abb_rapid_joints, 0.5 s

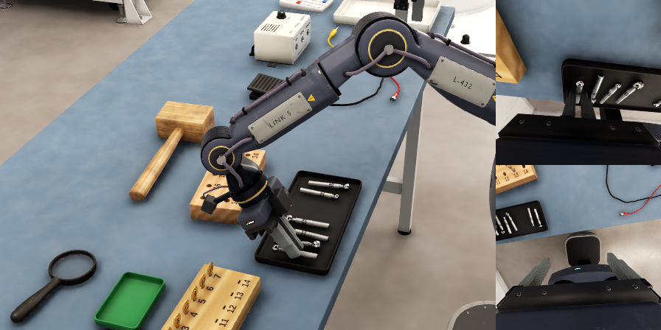R joints -32 29 20 83 -22 87 56, 375 39 290, 0 0 -100, 0 -100 0, 110. L joints 8 60 -40 58 4 90 -24, 449 440 27, -54 -8 -84, 14 -99 0, 9. Torso joints 526. Camera 60 1336 872, 38 -73 -56, -90 -44 -5
T_ROB_R: MoveAbsJ [-32.0,29.1,20.5,82.8,-22.2,86.5,56.2], vmax, fine, tool0;
T_ROB_R: g_MoveTo 110.0;
T_ROB_L: MoveAbsJ [7.9,59.7,-40.0,58.4,3.9,89.7,-24.0], vmax, fine, tool0;
T_ROB_L: g_MoveTo 9.0;
Set_torso [525.6];

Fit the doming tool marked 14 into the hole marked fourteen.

T_ROB_L: MoveAbsJ [-2.7,45.2,-40.3,73.2,4.9,74.1,-19.6], vmax, fine, tool0;
T_ROB_L: g_MoveTo 0.0;
